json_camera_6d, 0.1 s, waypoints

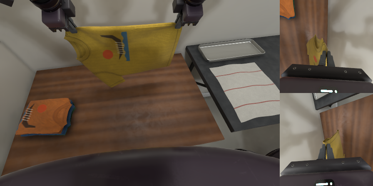R 140 -254 459, -4 7 100, 7 100 -7, 4. L -235 -228 442, -4 7 100, -7 -100 6, 4. Base. Camera 632, 0 -53 -85
{"right": {"position": [0.140, -0.254, 0.459], "rotation": [0.997, -0.070, 0.042, 0.073, 0.995, -0.067], "gripper": 0.004}, "left": {"position": [-0.235, -0.228, 0.442], "rotation": [-0.996, 0.072, -0.046, -0.075, -0.995, 0.062], "gripper": 0.004}, "base": [0.000, 0.000, 0.000]}

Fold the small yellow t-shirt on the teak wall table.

{"right": {"position": [0.141, -0.269, 0.470], "rotation": [0.997, -0.066, 0.049, 0.069, 0.996, -0.063], "gripper": 0.006}, "left": {"position": [-0.236, -0.245, 0.454], "rotation": [-0.996, 0.072, -0.051, -0.075, -0.995, 0.060], "gripper": 0.000}, "base": [0.000, 0.000, 0.001]}
